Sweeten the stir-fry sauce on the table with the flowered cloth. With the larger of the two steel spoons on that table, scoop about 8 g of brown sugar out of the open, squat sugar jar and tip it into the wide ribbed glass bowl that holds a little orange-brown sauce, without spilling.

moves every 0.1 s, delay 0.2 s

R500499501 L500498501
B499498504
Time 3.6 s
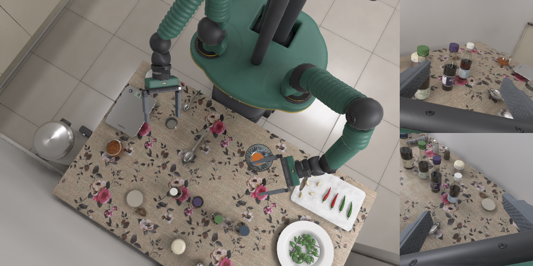C577 R465776324498559419412460473110e516690418 L552802272405525481481501598110e615711311

B495493513
B490486525
R498498505 B486478537
B482471548
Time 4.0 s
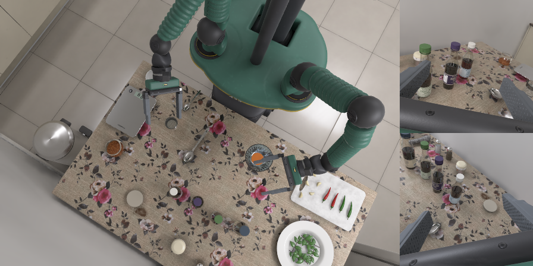C577 R466777322501559419413460470110e515690418 L555802273406525479478501598110e616711313

B479466557
B476462564
B475459570
B474457574
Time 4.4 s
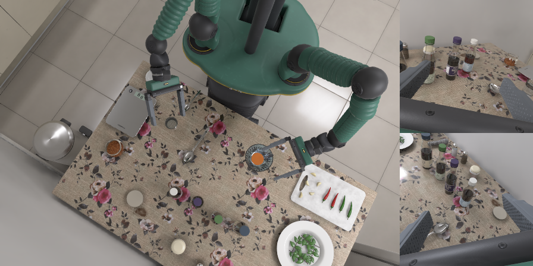C577 R471776323513559420419460457110e505690424 L567802288410525464463501593110e620710335

B473456575
L499499501 B474457574
B475458571
B477462565
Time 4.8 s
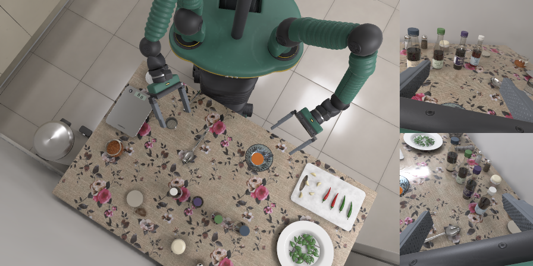C577 R478776324531559425431460440110e489690430 L579802311421525445443501582110e621711368

B479466558
B482472549
B486478538
B490485526
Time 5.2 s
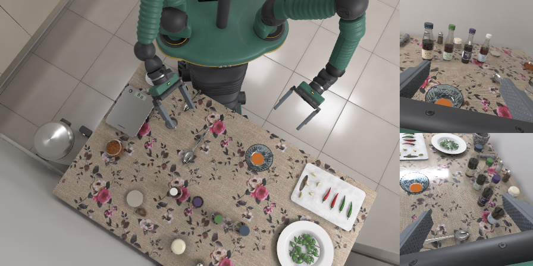C577 R484776326545559433443460428110e474690432 L585802333433526431428501570110e615711398

B495492514
hold
hold
hold
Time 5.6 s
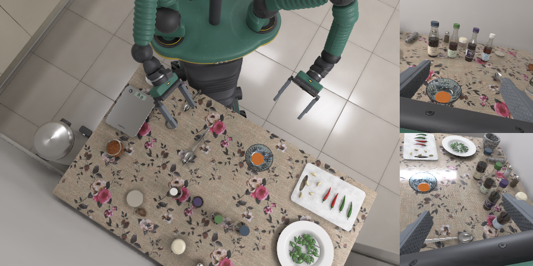C577 R485776327550559436448461424110e467690432 L586802341438526426424501565110e611711410

hold
hold
hold
hold
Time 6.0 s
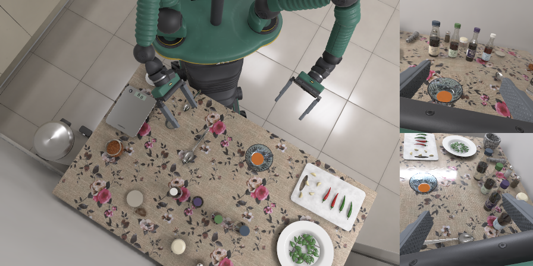C577 R486776326549559436448460424110e467690432 L587802340437525426424501565110e611711410

hold
hold
hold
R498501500501501500500
R496509497504503501500
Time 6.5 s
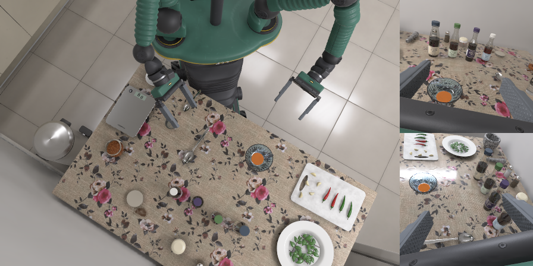C577 R486776326549559436448460424110e467690432 L587802340437526426424501565110e611711410

R494519494507507502500
R491529491511511503500
R489537489514514504500
R486543488515517505500
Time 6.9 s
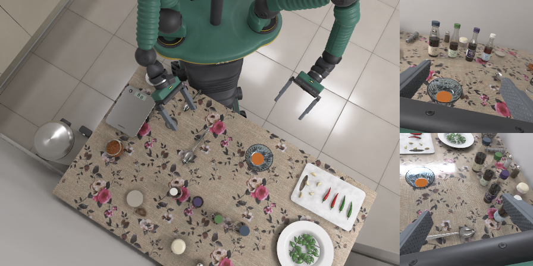C577 R484782324544565437444465425110e467690428 L587802340438526426424501565110e611711410

R486547488515521506500
R487549489514524507500
R490550490512526507500e498509450
R493548491509527506500e494514447
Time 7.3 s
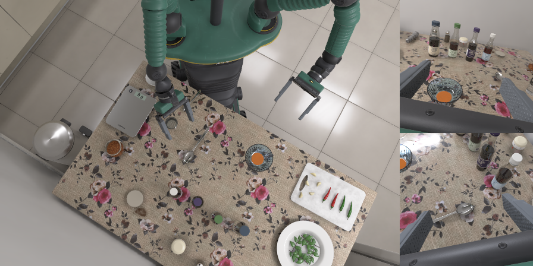C577 R480801319523580445427476436110e467690413 L587802340438526426424501565110e611711410

R498543491505529504500e493519447
R505538493501529503500e494523447
R510531495497529501500e493527449
R515524496494529499500e492531452
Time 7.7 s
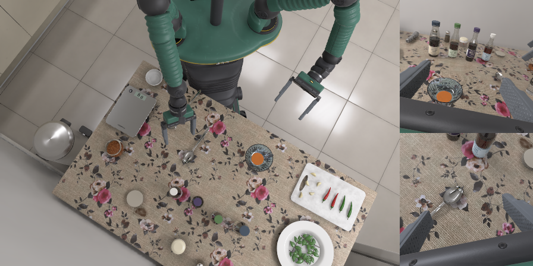C577 R478822315496587451409477466110e465696392 L587802340438526426424501565110e611711410

R518518498492529496500e492534456
R519512500491528494500e492534461
R518506502490526493500e492534466
R516501503490524493500e492533471
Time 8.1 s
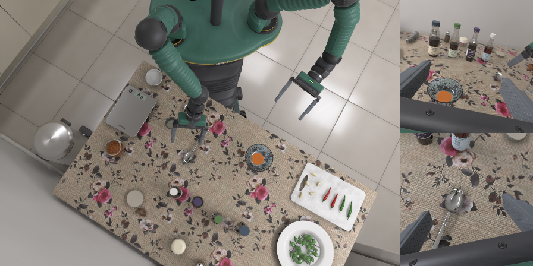C577 R485832313477584450403479508110e462708371 L587802340438526426424501565110e611711410

R513498503490522493500e493531476
R510496503491519494500e494527481
R507495503493516495500e495522486
R504495503495512496500e496516490
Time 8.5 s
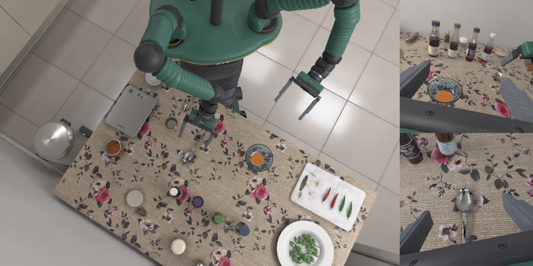C577 R492833314468579448410492543110e459721359 L587802340438526426424501565110e611711410

R501497502496507497500e497510494
R500498501498503499500
hold
hold
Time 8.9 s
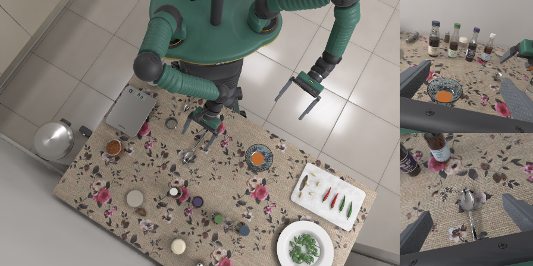C577 R493831315464578448418500557110e457729355 L587802340437525426424501565110e611711410

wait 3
R498498501
R497498502
hold
hold
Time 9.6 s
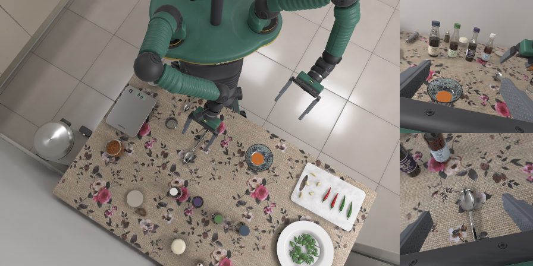C577 R493831315464578448418500557110e457728355 L587802340437525426424501565110e611711410

hold
R500502500500500500460
R500506501500500500460
R501513502500500499460
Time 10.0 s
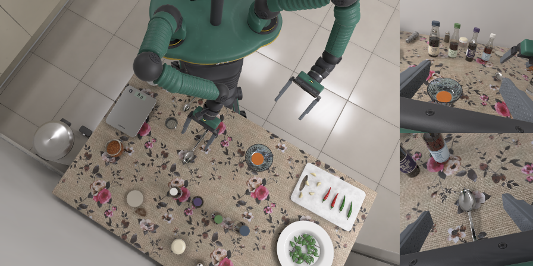C577 R493831315464578448418500557110e457728355 L587802340437525426424501565110e611711410

R501520502500500499460
R502527502500500500463
R503531503
R503531504
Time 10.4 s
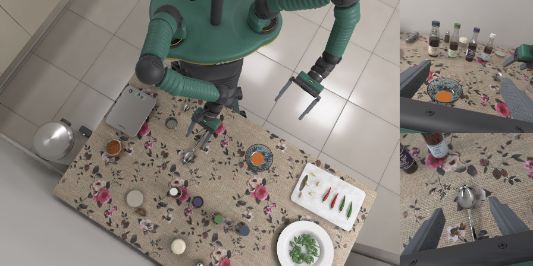C577 R494838315464578448418500557070e460735351 L587802341438526426424501565110e611711410

R503530504
R502525503
R502518502
R501511501
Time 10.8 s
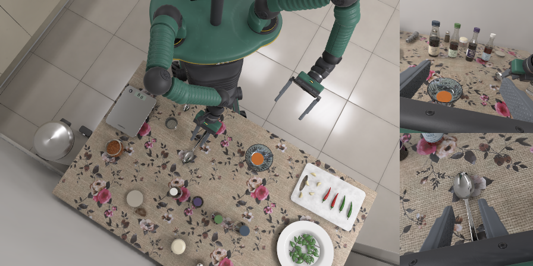C577 R495850316464578449418499557036e464743348 L587802340438526426424501565110e611711410

R500507501
hold
hold
hold
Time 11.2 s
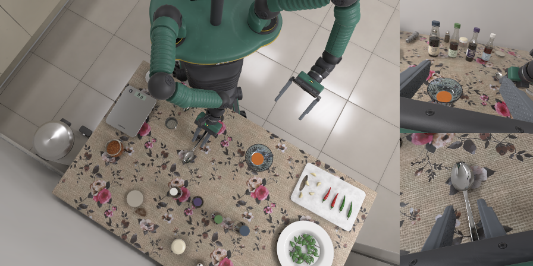C577 R496857317464578448418500557036e466748346 L587802340437526426424501565110e611711410

R499501501
R499504502
R499508502
R499511501499499499500
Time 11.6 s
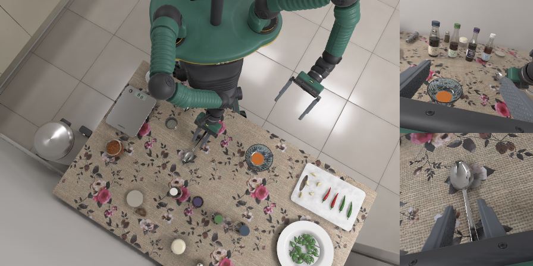C577 R496858317464578449418500557036e466749346 L587802341437525426424501565110e611711410

R499511501
R499508502500500499494e499511498
R500504501
R500502501
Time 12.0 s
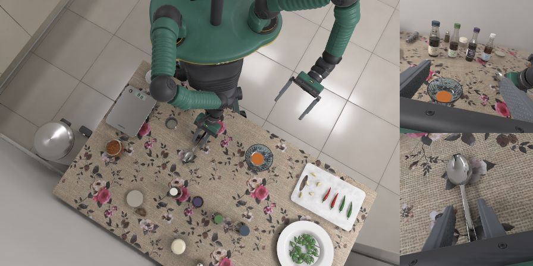C577 R496862317465578448417501556036e467752345 L587802340437526426424501565110e611711410

hold
R499499501
R499499501500500500470
hold
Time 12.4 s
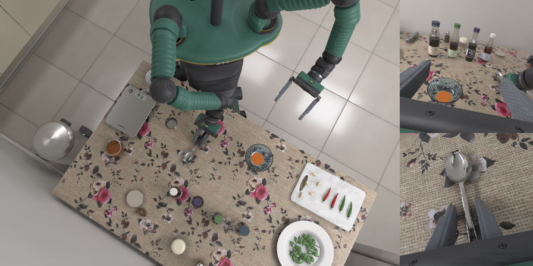C577 R496864317465578448418501557030e466754345 L587802340437525426424501565110e611711410

hold
R499498500
hold
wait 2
R499497501
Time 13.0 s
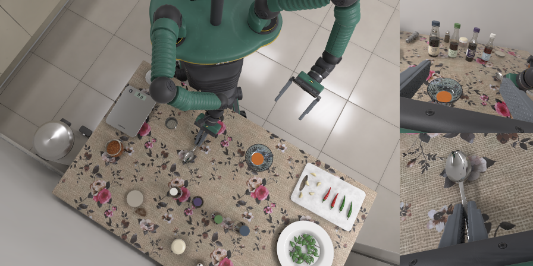C577 R496864317465578448418501557008e466754345 L587802340437525426424501565110e611711410

R499494501
R499488501
R498481501
R495473501
R491466500500501500500
